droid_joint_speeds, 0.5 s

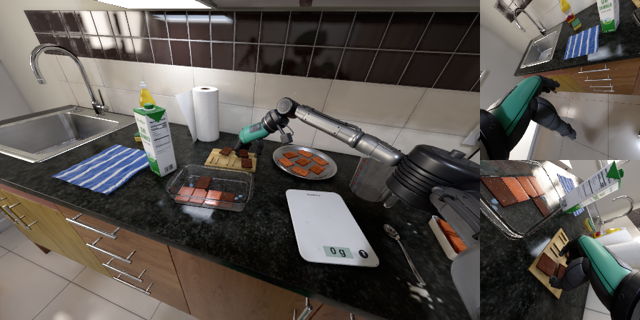R joints 91 49 -76 72 105 -61 -61, 652 -241 965, 29 -8 -95, 30 95 1, 32, tips 15 14 124, 15 79 125, 7 43 74, -10 40 66, -21 39 59. L joints -36 74 89 123 92 -98 17, 351 426 1137, 0 0 -100, -100 0 0, 96, tips 15 12 123, 21 -106 124, 4 -106 125, -13 -107 122, -28 -104 102. Torso joints 225. Base. Head -19 25. Camera 154 -29 1295, 78 -29 -55, -32 -95 5

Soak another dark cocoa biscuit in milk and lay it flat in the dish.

[-0.10, 0.00, 0.01, 0.00, 0.00, 0.07, -0.07, 0.66, 0.000, 0.000, 0.000, 0.000, 0.000, 0.000, 0.000, 0.000, 0.000, 0.000, 0.000, 0.000, 0.000, 0.000, 0.000, 0.00, 0.00, 0.00, 0.00, 0.00, 0.00, 0.00, 0.00, 0.000, 0.000, 0.000, 0.000, 0.000, 0.000, 0.000, 0.000, 0.000, 0.000, 0.000, 0.000, 0.000, 0.000, 0.000, 0.000, 0.000, 0.000, 0.000, 0.00, 0.00]
